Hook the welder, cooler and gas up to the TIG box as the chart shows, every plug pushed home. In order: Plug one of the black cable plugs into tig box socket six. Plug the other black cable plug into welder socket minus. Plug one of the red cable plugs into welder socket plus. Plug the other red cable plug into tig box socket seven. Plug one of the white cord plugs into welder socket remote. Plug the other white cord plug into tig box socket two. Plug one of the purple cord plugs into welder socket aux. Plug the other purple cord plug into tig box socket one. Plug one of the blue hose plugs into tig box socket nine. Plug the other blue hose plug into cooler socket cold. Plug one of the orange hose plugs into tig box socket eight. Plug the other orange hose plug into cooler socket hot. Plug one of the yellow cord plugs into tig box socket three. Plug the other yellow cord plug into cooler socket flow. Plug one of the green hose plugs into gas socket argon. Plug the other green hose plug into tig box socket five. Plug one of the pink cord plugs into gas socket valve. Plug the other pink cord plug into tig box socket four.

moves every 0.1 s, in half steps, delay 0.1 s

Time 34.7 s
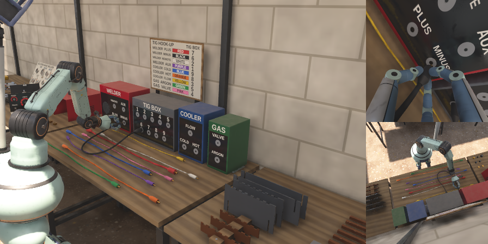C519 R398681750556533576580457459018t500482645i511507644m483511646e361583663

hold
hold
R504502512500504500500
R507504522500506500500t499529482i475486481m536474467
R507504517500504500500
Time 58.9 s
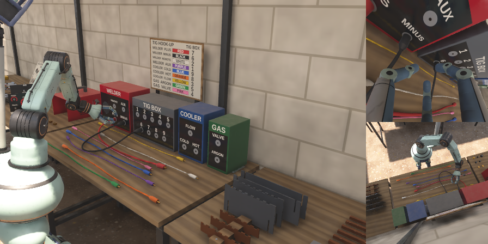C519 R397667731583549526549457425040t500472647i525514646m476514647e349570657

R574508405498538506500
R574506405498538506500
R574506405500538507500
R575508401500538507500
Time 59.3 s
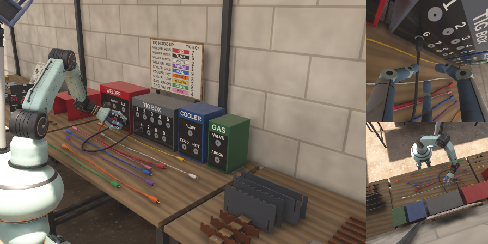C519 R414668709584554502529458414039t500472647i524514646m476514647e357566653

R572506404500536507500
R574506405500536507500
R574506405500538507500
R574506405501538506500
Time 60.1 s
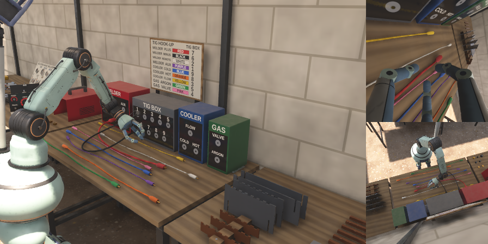C519 R447672665567563460483461409039t500472647i524514646m476514647e379564642

R573522407504532505500
R567530415503526502500
R549534437502518501500
R531530463
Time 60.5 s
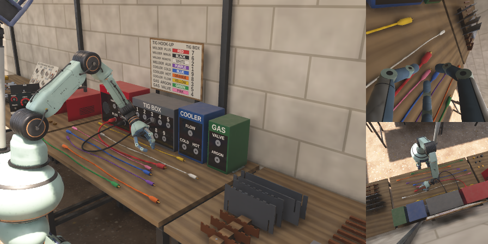C519 R463676644553567448463463415039t500472647i524514646m476514647e392567636

R513518485500502500500
R502506497
hold
hold
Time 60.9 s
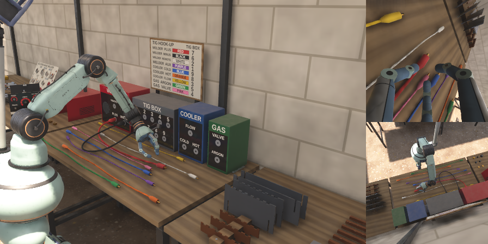C519 R467681639551567446460463416039t500472647i524514646m476514647e396570635

hold
R508502496495496504500
R517506490493490507500
R524516483490484510500
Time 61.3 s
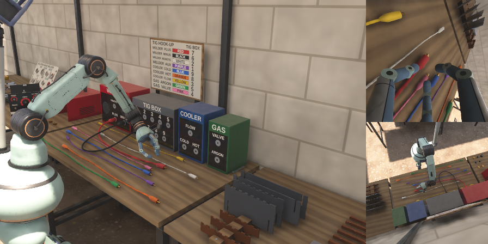C519 R468681639551567446463460416039t500472647i524514646m476514647e396571635

R531524478486482512500
R527536480489486509500
R518542485495492504500
R509536494499496502500
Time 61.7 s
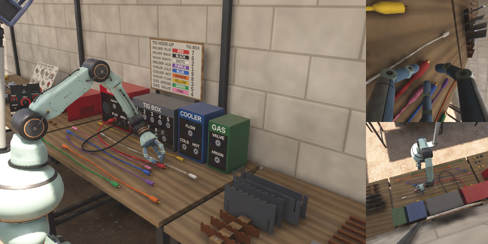C519 R474688634552566446475451416039t500472647i524514646m476514647e401575634

R502526497
hold
R500504500
hold
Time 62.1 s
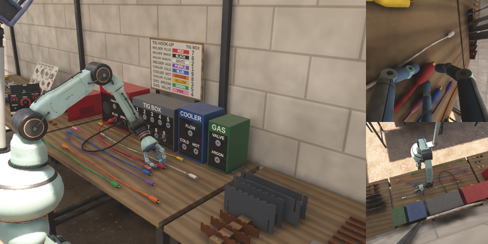C519 R474692634553566447476451416039t500474646i524514646m476514647e403579635

hold
Rt500497501
hold
hold
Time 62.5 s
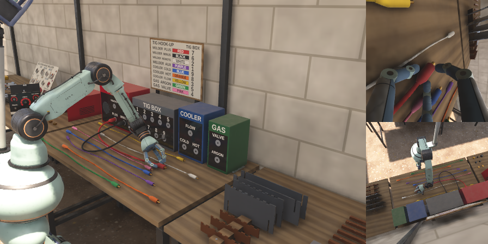C519 R474692634553566447476451416038t500474646i524514646m476514647e403579635

Rt500496501
hold
hold
Rt500496501
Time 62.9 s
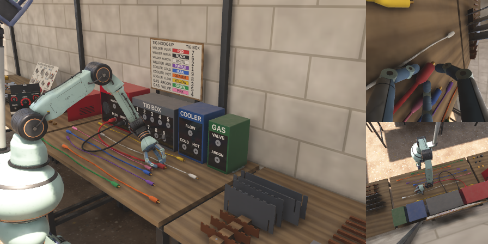C519 R474692634553566447476451416038t500474646i524514646m476514647e403579635

Rt500507501i492495500m508495500
R501506498t500502500i496498499m504497499
R501508498t500509497i488493495m512493495
Rt500514493i482489490m519489489
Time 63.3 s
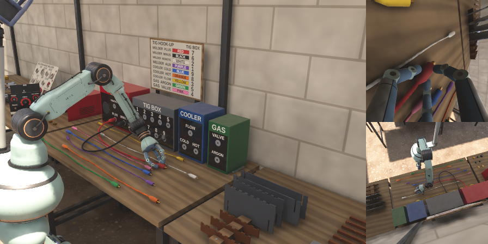C519 R474693634553566447476451416028t500478646i519511646m480512647e403579635

R501504498t500516493i480488489m522487488
Rt500516493i486492492m518487489
Ri485492492m516486490
hold
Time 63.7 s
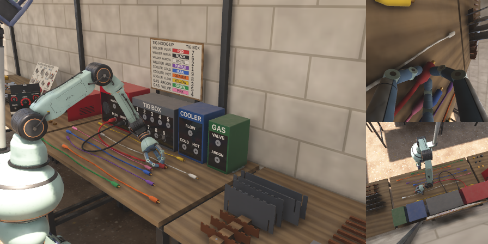C519 R475693634553566447476451416020t500480645i514507643m485512644e403580635

R498500499
R498492499
R496480502i485493491m515485490
R493464507t500514493i489495493m513485491
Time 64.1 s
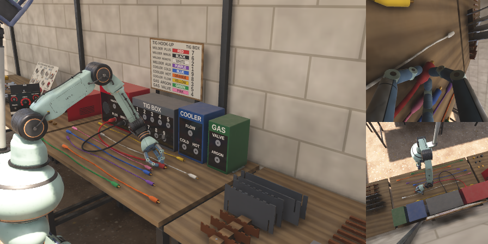C519 R474692633553566447476451416018t500480645i510506642m485512645e403579635

R490452510t500511495i497499498m508487494
R489446512t500512495m510487494
R490454510t500514494i496498499m513486492
R495476504t500516492i495496497m516484489
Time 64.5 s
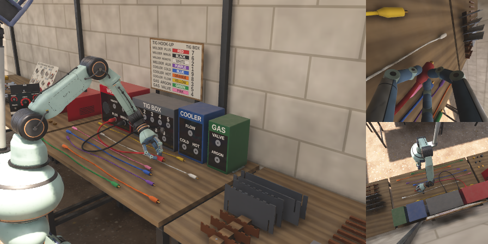C519 R472681636553566447477451416018t500480646i508505640m483511646e399572633

R499492502t500517492i494496497m517483488
Rm516483488
Ri494496497
hold
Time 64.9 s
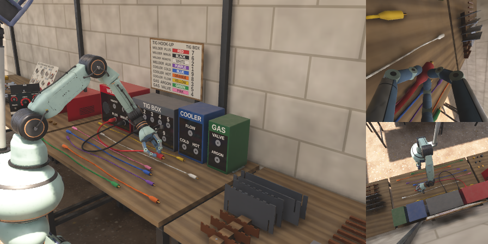C519 R472679636553566447476451416017t500480646i508505641m483510646e398570633

hold
R491478509500498500500t500517491i495496497m515482488
R479454522500490500500
R463446542501474496500
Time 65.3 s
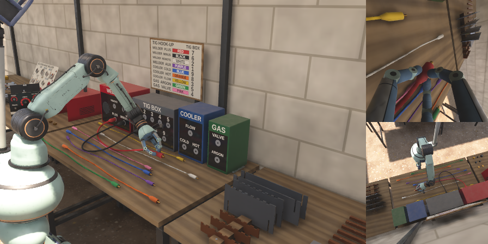C519 R471676638554566447478451416017t500480646i508505641m483510646e397569633

R448452559502458494500
R444468566502452494500t500518491i496496498m516482488
R445484564502450494500
R447494565502450494500
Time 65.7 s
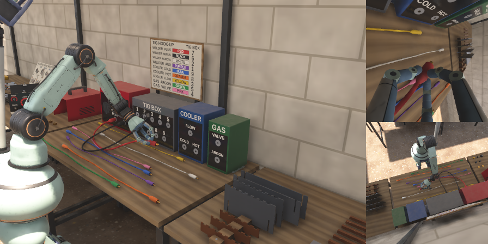C519 R460667651570563468503452412017t500480646i508505641m483510646e385558631

R448500564505450493500i497497498m515481488
R448502564505448493500
R449502562505450496500
R448504564505450496500
